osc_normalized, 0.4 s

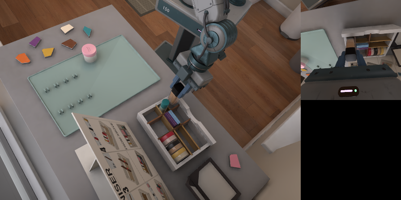R 528 218 143, 25 -8 -97, 31 95 0, 32. Camera 904 291 721, -44 -18 -88, -60 78 14

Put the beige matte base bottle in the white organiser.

[-0.002, 0.004, -0.064, 0.000, 0.000, 0.000, 1.00]
